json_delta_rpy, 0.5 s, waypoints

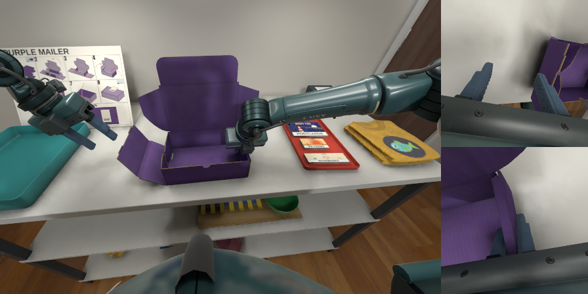R 506 -115 819, 46 1 -89, 1 -100 0, 9. L 482 277 912, 14 -36 -92, 1 -93 37, 63. Base. Head -6 42. Camera 112 -8 1192, 74 -8 -67, -10 -99 0

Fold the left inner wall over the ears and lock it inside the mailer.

{"right": {"position": {"x": 3.5, "y": -0.7, "z": -4.3}, "rotation": {"roll": -0.6, "pitch": -2.1, "yaw": -0.1}, "grip": 0.06}, "left": {"position": {"x": 3.3, "y": -2.0, "z": -54.6}, "rotation": {"roll": -6.9, "pitch": -2.4, "yaw": 1.0}}, "base": {"forward": -0.3, "left": -0.2, "turn_left": 0.0}}
